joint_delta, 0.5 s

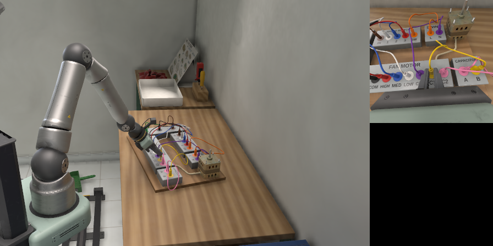R joints -29 34 -24 125 60 -16 -20, 570 -14 951, 57 -34 -75, -51 -86 0, 11. Torso joints 579. Base. Camera -536 -977 1805, 72 54 -43, 62 -79 5

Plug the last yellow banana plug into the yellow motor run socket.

R518511521499475487525489
